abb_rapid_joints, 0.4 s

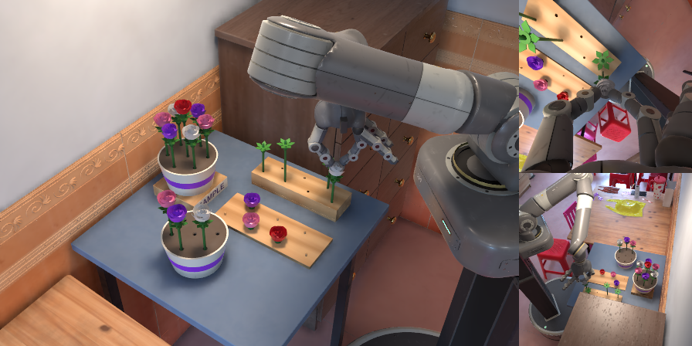R joints -5 67 -74 136 62 73 42, 234 -310 965, -4 1 -100, -99 12 4, 12, tips 0 -20 176, 30 125 157, 0 15 176, -30 124 157. Torso joints 891. Base. Camera 574 713 1827, -11 -75 -65, -99 15 0
MoveAbsJ [-5.2,67.3,-74.0,136.0,61.7,72.8,41.6], vmax, fine, tool0;
g_MoveTo 11.6;
Set_thumb [0.0,-19.7,176.1];
Set_index [30.3,124.6,156.8];
Set_middle [0.0,15.2,176.2];
Set_ring [-30.3,124.0,157.3];
Set_torso [891.0];
Set_base [0.0,0.0,0.0];

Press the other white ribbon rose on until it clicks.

MoveAbsJ [-4.6,68.1,-72.6,135.8,63.4,72.5,41.1], vmax, fine, tool0;
g_MoveTo 19.0;
Set_thumb [0.0,-20.1,176.4];
Set_index [30.3,124.7,156.7];
Set_middle [0.0,21.8,180.7];
Set_ring [-30.3,124.4,157.1];
